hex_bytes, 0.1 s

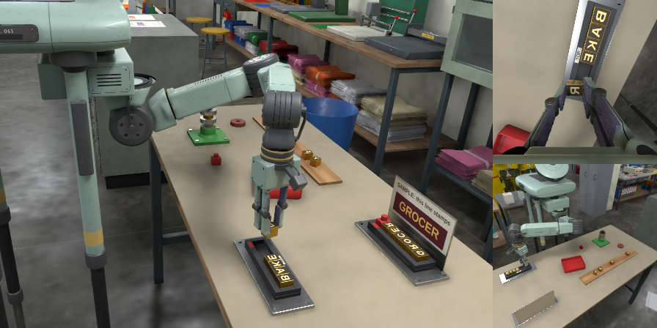R 78 523 840, -1 100 1, -84 0 -54, 28. Base. Camera 612, 2 42 90, 100 -5 0

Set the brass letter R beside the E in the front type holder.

8638438278048058DDD7F800800800
